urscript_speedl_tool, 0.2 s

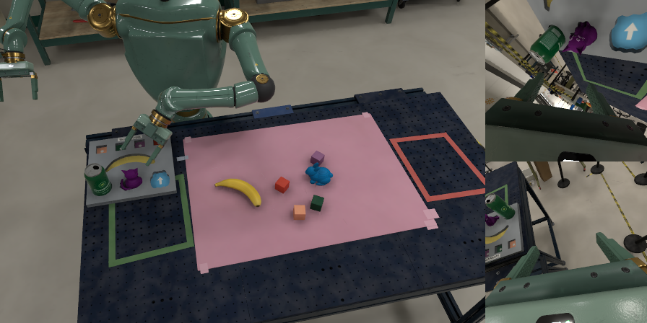R -807 989 1119, 5 68 -74, -100 2 -6, 110. L -349 1015 872, -57 60 -56, 82 41 -40, 82. Base. Camera 1170, -1 77 64, 100 1 0

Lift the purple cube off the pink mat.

speedl(in_tool([0.000, 0.000, 0.000, 0.00, 0.00, 0.00]), a=5) # right
rq_move(0) # right
speedl(in_tool([0.021, 0.129, -0.113, -0.03, -0.05, -0.74]), a=5) # left
rq_move(124) # left
set_base([0.000, 0.000, 0.00])
